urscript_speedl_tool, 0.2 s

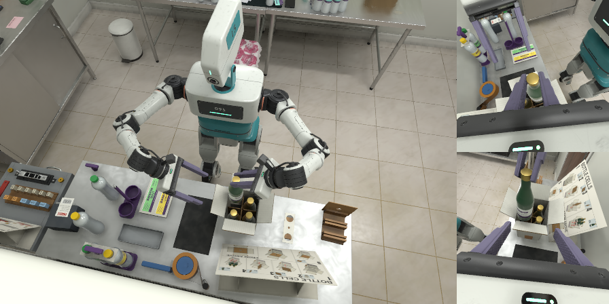R -124 965 375, 70 71 -10, -14 0 -99, 101. L 7 925 389, -66 71 26, 37 0 93, 28. Base. Camera 1315, -2 88 48, 100 2 0

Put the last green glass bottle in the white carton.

speedl(in_tool([0.000, 0.000, 0.000, 0.00, 0.00, 0.00]), a=5) # right
rq_move(54) # right
speedl(in_tool([-0.072, 0.008, 0.089, 0.00, 0.00, 0.00]), a=5) # left
rq_move(255) # left
set_base([0.000, 0.000, 0.00])
